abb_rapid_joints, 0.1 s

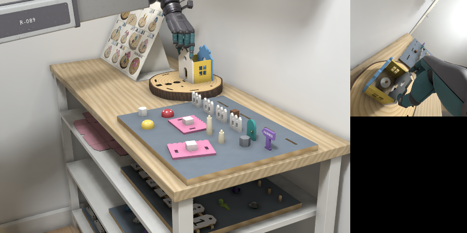R joints -13 93 246 -38 -102 98, 766 41 128, -1 -3 -100, -2 -100 3, 37, tips 15 7 122, 15 87 123, 7 33 70, -8 29 64, -17 31 56. Torso joints 583. Base. Camera 16 -1348 505, 42 83 -36, 89 -46 -3
MoveAbsJ [-12.5,93.3,245.8,-38.0,-101.8,98.2], vmax, fine, tool0;
g_MoveTo 37.3;
Set_thumb [15.1,7.3,122.0];
Set_index [15.1,86.6,122.6];
Set_middle [6.9,32.7,69.9];
Set_ring [-7.6,28.6,64.1];
Set_little [-17.0,30.5,56.4];
Set_torso [582.9];
Set_base [0.0,0.0,0.0];

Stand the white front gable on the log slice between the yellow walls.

MoveAbsJ [-12.6,93.0,245.5,-38.2,-101.6,98.4], vmax, fine, tool0;
g_MoveTo 23.5;
Set_thumb [15.1,8.3,122.0];
Set_index [15.1,87.6,122.6];
Set_middle [6.8,32.6,69.7];
Set_ring [-7.6,27.6,64.0];
Set_little [-16.3,31.1,57.8];
Set_base [0.0,-0.1,0.0];
